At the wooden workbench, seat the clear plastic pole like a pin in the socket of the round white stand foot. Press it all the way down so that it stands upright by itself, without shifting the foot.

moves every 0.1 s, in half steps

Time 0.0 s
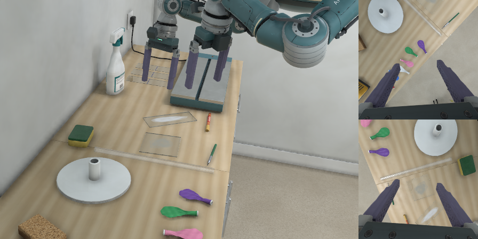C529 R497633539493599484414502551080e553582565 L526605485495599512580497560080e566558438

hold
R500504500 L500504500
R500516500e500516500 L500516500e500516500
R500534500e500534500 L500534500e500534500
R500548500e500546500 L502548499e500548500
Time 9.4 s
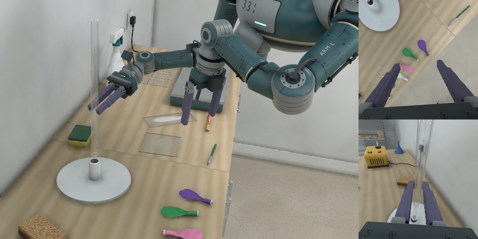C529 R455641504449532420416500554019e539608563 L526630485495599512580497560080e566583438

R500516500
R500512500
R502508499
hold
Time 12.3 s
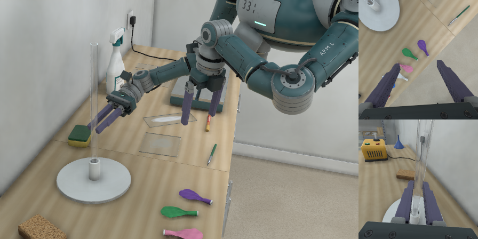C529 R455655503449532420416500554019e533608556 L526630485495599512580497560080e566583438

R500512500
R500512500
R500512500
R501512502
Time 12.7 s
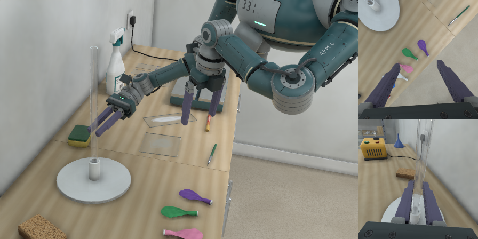C529 R455658503449532420416500554019e531607555 L526630485495599512580497560080e566583438

R501512502
R500512500
R499512498
R500512500
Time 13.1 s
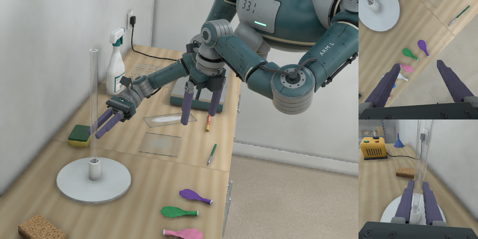C529 R455660503449531420415500553019e530607554 L526630485495599512580497560080e566583438

R500500500
R502500499
hold
hold
hold
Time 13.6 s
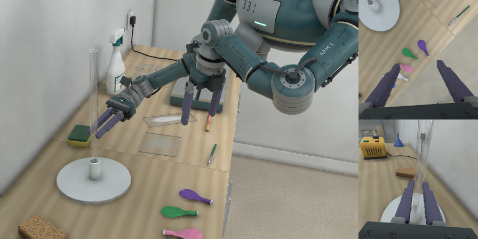C529 R455660503449532420416500554019e530607554 L526630485495599512580497560080e566583438

hold
R500500500500500500517
hold
hold
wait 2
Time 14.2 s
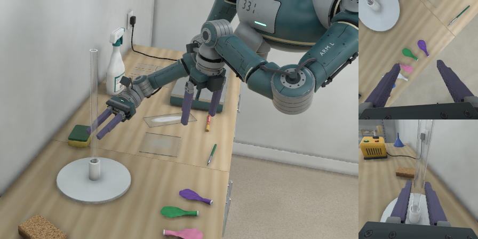C529 R455660503449532420416500554032e530607554 L526630485495599512580497560080e566583438

hold
R501500502500500500514
R508494514
R519484530
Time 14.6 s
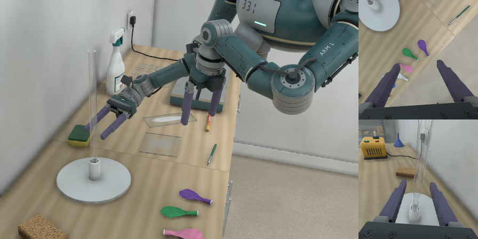C529 R456659505449532420416500554050e531607555 L526630485495599512580497560080e566583438

R531474547
R537468556
R535468556
R531470547
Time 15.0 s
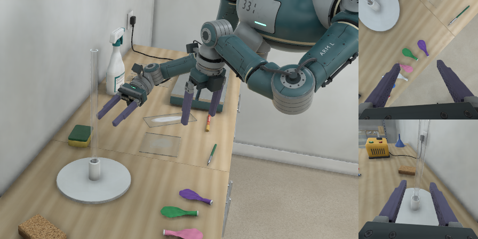C529 R463653515449533420416500554050e542608564 L526630485495599512580497560080e566583438

R519480530
hold
hold
hold
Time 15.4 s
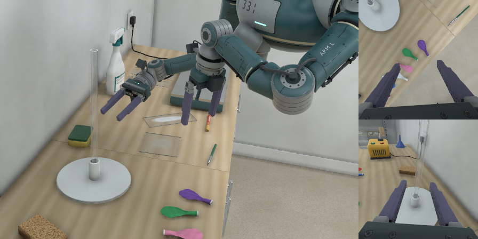C529 R465651518449532420416500554050e545607567 L526630485495599512580497560080e566583438

hold
hold
hold
hold
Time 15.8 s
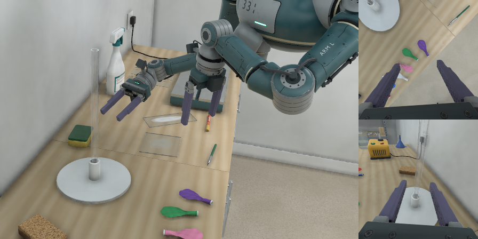C529 R465651518449532420416500554050e545607567 L526630485495599512580497560080e566583438

hold
hold
hold
hold
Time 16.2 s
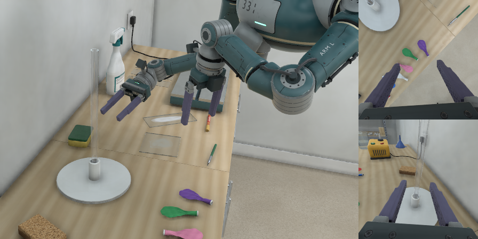C529 R465651518449532420416500554050e545607567 L526630485495599512580497560080e566583438

hold
hold
hold
hold
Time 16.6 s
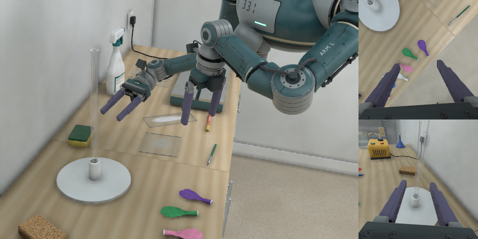C529 R465651518449532420416500554050e545607567 L526630485495599512580497560080e566583438

done
